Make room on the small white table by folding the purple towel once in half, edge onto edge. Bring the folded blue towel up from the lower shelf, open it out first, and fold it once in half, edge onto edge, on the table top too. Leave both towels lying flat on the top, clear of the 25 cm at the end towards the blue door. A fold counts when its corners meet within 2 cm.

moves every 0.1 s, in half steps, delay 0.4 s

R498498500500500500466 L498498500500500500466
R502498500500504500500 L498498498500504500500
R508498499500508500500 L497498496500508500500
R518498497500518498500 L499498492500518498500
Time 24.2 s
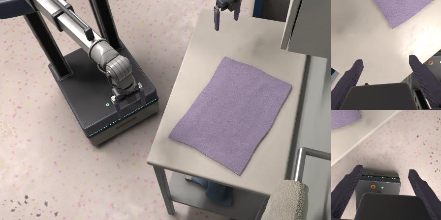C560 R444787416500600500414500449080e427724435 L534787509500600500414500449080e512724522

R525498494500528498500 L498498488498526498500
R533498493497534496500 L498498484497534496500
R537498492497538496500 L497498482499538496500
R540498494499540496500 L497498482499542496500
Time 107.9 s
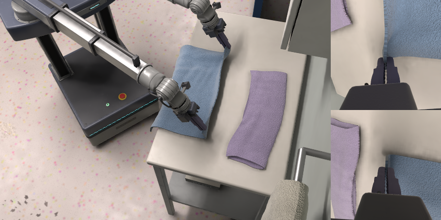C560 R506813408546587485417549527003e458759434 L536814501546588485416548526003e487759526

hold
hold
hold
R510498497 L510498497
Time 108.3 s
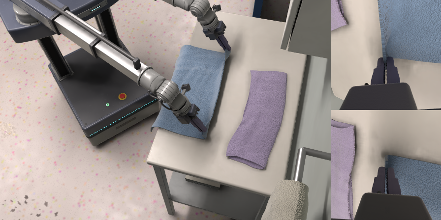C560 R506818408546587485417549527003e458763434 L536818501546588485416548526003e487763526

R523498492 L523498492
R546498485 L548498485
R566498480 L566498480
R573498477 L573498477
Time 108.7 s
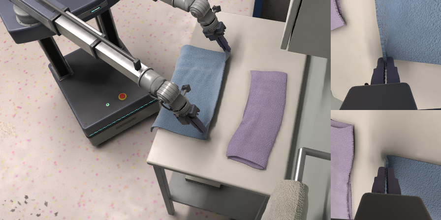C560 R506818408546587485417548527003e458763434 L536818501546588485416548526003e488763525

R568498480 L565498478
R548496485 L546496485
R529496490 L529496492
R512496496 L512496496
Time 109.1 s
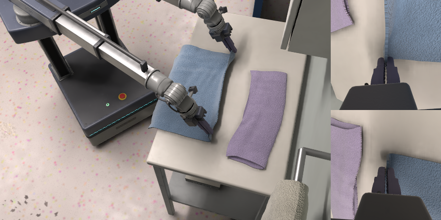C560 R516818405546588485417548527003e470763430 L546818498545588485416548526003e499763521

hold
hold
hold
hold
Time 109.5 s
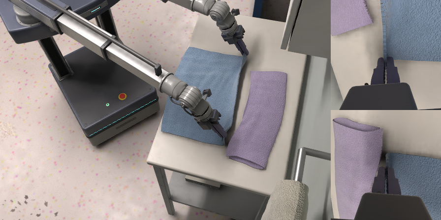C560 R525818402546588485417548527003e477763427 L555818495546588485416548526003e506763519

hold
hold
hold
hold
R498498500502500500529 L500498500502500500529
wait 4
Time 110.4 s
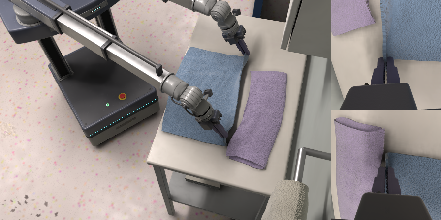C560 R525818402546588485417548527003e477763427 L555818495546588485416548526003e506763518

hold
hold
hold
hold
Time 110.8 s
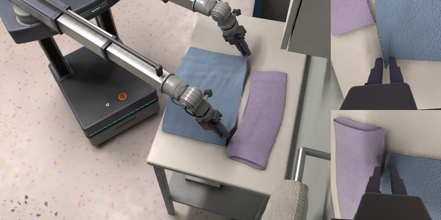C560 R525818402546588486417548527021e477763427 L555818495546588486416548527015e506763518

hold
hold
hold
L496496503
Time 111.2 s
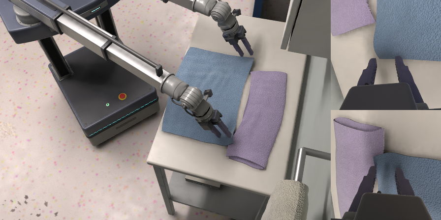C560 R525818402546588486417548527032e477763427 L555818495546588486416548527032e506763518

hold
hold
hold
R500496498500500500514 L500496500500500500514
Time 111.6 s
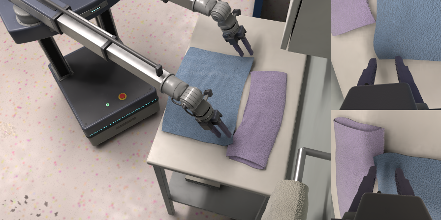C560 R525818402546588486417548527032e477763427 L555818495546588486416548527032e506763518

R506492497497500496500 L506492497497500496500
R514488496497500492500 L514488496497502492500
R529478492496500484500 L527478492496500484500
R541470488493500479500 L541470488492500477500
R544466485492500475500 L544466483492500475500
R541466488492500477500 L540466486492500477500
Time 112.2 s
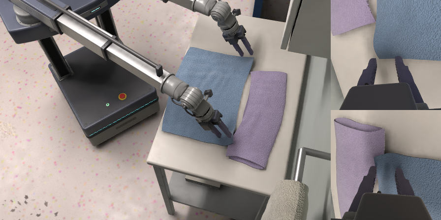C560 R526818402547587485417550527032e477763427 L556818495547587485417549526032e506763519

R529472490495500482500 L529472490495500482500
R517480493496500488500 L517480493496500488500
R508488497 L508488497
L502492500
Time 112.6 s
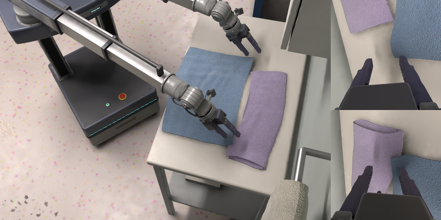C560 R534813399558579481425561524046e478763427 L564813492558579481425561524046e506763518

hold
hold
hold
R498492500 L498492500
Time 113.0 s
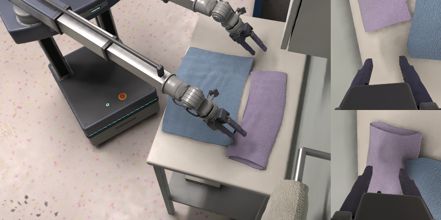C560 R537810398563575480429567523046e478763427 L567810491563575479429567523046e507763518

R498480500e500484500 L498480500e500484500
R498468500e498472500 L498468500e500472500
R496466501e498470500 L498466500e500470500
R496476501e498482500 L498476500e500482500
R498490500 L498490500
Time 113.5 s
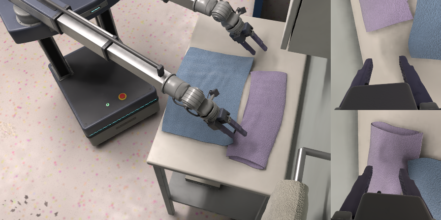C560 R537810398563575480429567523046e478763427 L567810491563575479429567523046e507763518

hold
hold
hold
R484498504498498500500 L484498504502502500500
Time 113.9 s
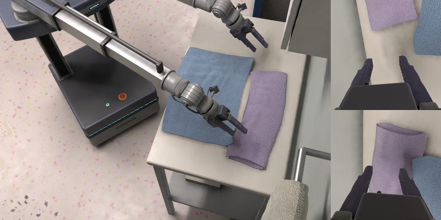C560 R537805398563575480429567523046e478758427 L567805491563575480429566523046e507758518

R469500509496496503500 L467500509504504499500
R440504517495492507500 L438504515509508503500
R418510522494490511500 L416510521513512504500
R401516527494488515500 L399516525513514508500
R397520530495486519500 L393518526514514512500
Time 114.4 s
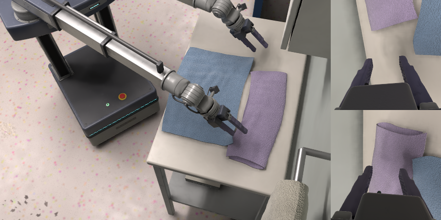C560 R537805398563575480429566522046e477758427 L567805491563575480429566523046e506758518

R397522530497488521500 L391522526515512516500
R397524530499490522500 L393524526515510520500
R395526528504492526500 L391526526513508522500
R395526530506494527500 L393526526512506525500
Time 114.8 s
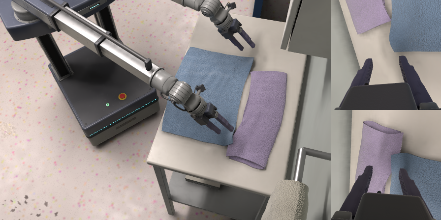C560 R520808403558579481422561514046e463758432 L550808496559579481429561534046e491758523

R395528530508496529500 L391526526510504529500
R395526530511498531500 L393526526509502531500
R401526527511498533500 L397526526509500535500
R409522526511500535500 L404522522510500537500
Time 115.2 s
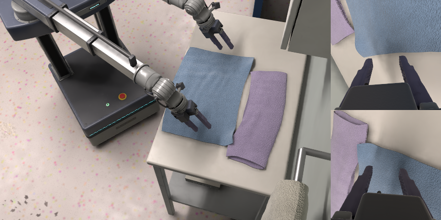C560 R501813409547587485413548509046e451758435 L529813501547587485424548544046e479758526

R420518522513500534500 L418518518509500535500
R434512518513500530500 L432512516509500531500
R455506513509500521500 L451506511505500521500
R471502508504500514500 L469502507504500514500
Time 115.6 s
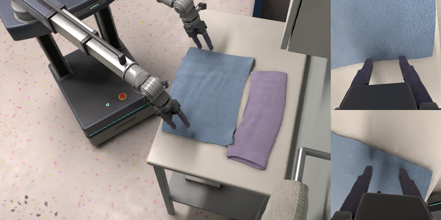C560 R481818414528596492405529510046e445758437 L509818506528596491417529548046e472758528

L484498504501500508500
R494498503
hold
hold
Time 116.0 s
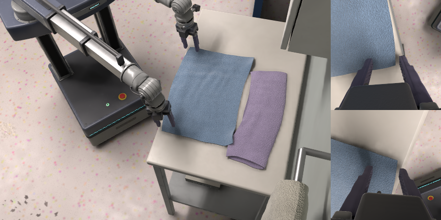C560 R470821417511599498401511512046e445758436 L497821509510599495413511549046e472758528

L500498500
hold
hold
L500498500
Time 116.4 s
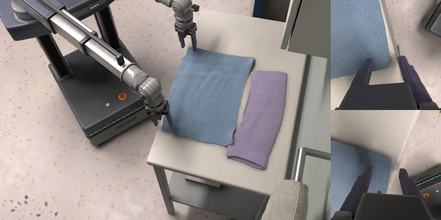C560 R468821418509600499401509512046e445758436 L496821509507600496413509549046e472758528

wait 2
L500498500
L500500500
R500500500
R500502500 L498502500
R498504500 L498504500
R498506500 L498506500
R498506500 L500506500
R500506500 L500506500
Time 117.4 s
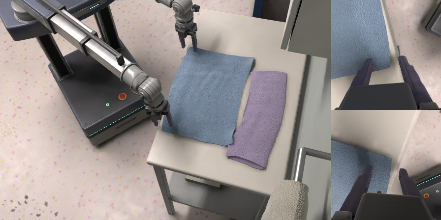C560 R469821418509600499401509512046e445758436 L496821509507600496413509549046e472758528

R500508500 L500506500
R500508500 L498508500
R498508500 L498508500
R498508500 L498508500
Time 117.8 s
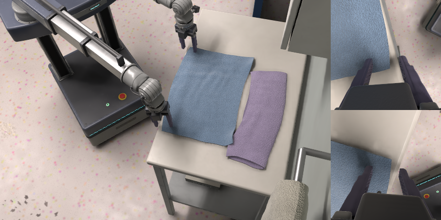C560 R469822418509600499401509512046e445760436 L496822509507600496413509549046e472760528

R498510500 L500508500
R498510500 L500510500
R500510500 L500510500
R500498500e500500500 L500498500e500500500
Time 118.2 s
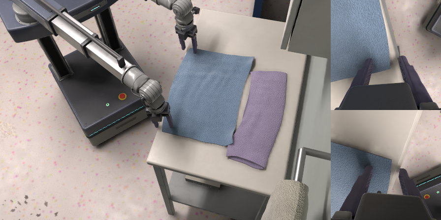C560 R469824418509600499401509512046e445761436 L496824509507600496413509549046e472761528

R500498500
hold
hold
hold
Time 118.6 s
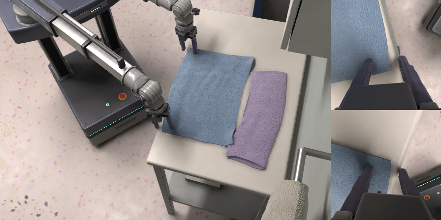C560 R468825418509600498401509511045e445764436 L496826509508600495413509549046e472764528

R500498500500500500460 L500498500500500500460
R500498500500500500460 L500498500500500500460
R500498500500500500460 L498498500500500500460
R500498500500500500460
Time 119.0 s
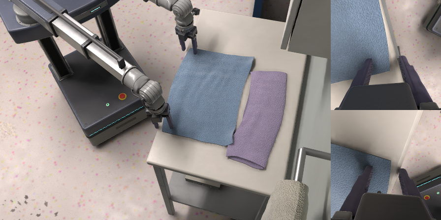C560 R469825418509600498401509511046e445763436 L496825509508600495413509549046e472763528

R498498500500500500465
hold
hold
L500500498500500500461
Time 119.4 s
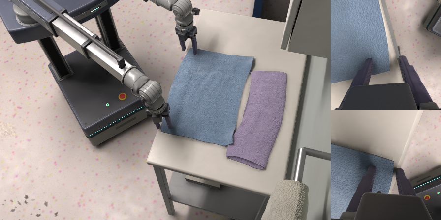C560 R469825418509600498401509511027e445763436 L496825509508600495413509549046e472763528

hold
hold
hold
hold
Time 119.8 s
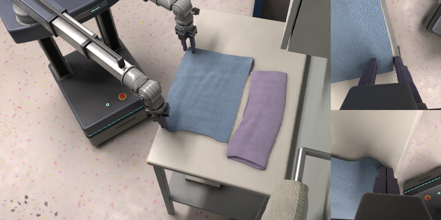C560 R469825418510600498401510511000e444763436 L496825509508600495413509549021e472763528

hold
hold
R500500498500500500500
hold
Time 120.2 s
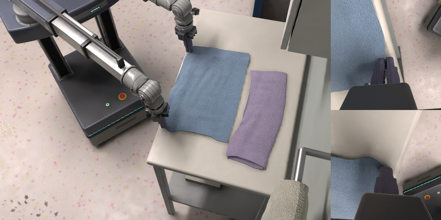C560 R468825418510600498401510511000e444763436 L496825509508600495413510549003e472763528

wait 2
R502500498500500502540
R502500498500500502540
R500500498500500500540
R500500498500500500540
R500500498498500500540 L500500500
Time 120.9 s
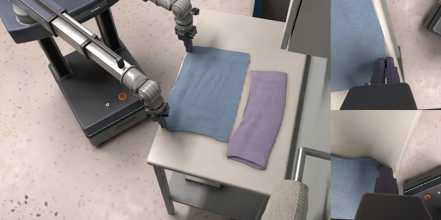C560 R468825418510599499401510511000e444763436 L496825509508600495413510549003e472763528

R502500498498500500536
hold
R498502498500500502500
hold
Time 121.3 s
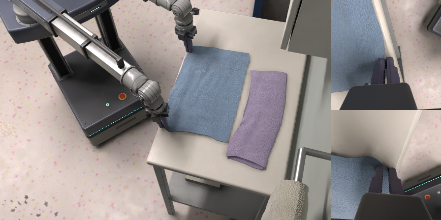C560 R468825418510599499401510511014e444763436 L496825509508600495413510549003e472763528

hold
hold
hold
R499500496 L502498498
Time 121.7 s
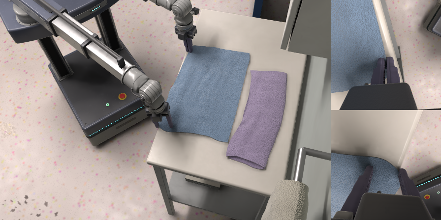C560 R469825419509600499401509511044e445763436 L496825509508600495413509549003e472763528

R499490496e492490503 L502490498e502490500
R499478496e492478503 L502478498e502478500
R500472498e492472503 L500472500e502472500
R498476502e494480503 L498478502e500480500
hold
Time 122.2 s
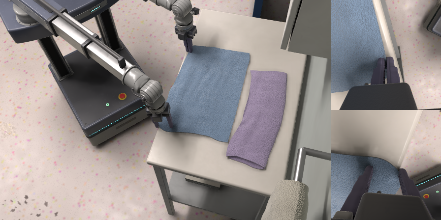C560 R469825418508600499401508511045e445762436 L496825509508600495413509549003e472762528

hold
hold
hold
R496498501 L498496500499500496500
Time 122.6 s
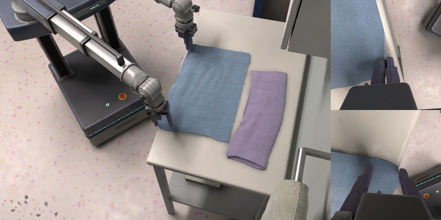C560 R469821418509600499401509511046e444759436 L496821509508600495413509549003e472759528

R494498503500502500500 L498496500499500492500
R489498506 L498494500496500484500
R487498510500504500500 L498490500494500477500
R483498511502504500500 L500486500494500473500
R483498511502504500500 L500482498492500471500
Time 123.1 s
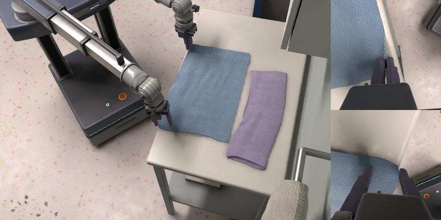C560 R468821418509600498401509511046e444759436 L496821509509599495413510549003e472759528

R485498510500504500500 L507480491492500473500
R487498510500504500500 L514480486494500475500
R491498507 L516484485495500482500
R492498503 L510488488496500488500
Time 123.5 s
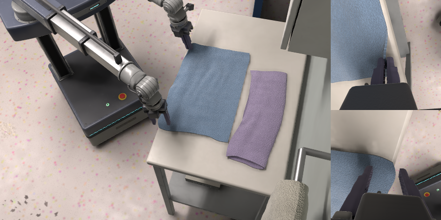C560 R466821420509600499401509514046e442759438 L496819509526596491416527548003e462759531

L505494493
L502496498
hold
hold
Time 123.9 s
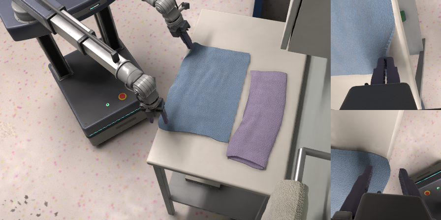C560 R464821422509600499402509516046e440759440 L498817506537592488420538547003e458759532

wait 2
R500500500 L498500500
R500502500 L498502500
R498504502 L498504500
R498504502 L500504500
R498504500 L500504500
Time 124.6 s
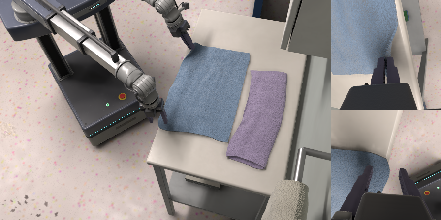C560 R464821422509600499402509516046e440759440 L499816506538591487421540546003e457759532

R500506500 L500506500
R500508500 L498508500
R500508500 L498508500
R498508500 L500508500
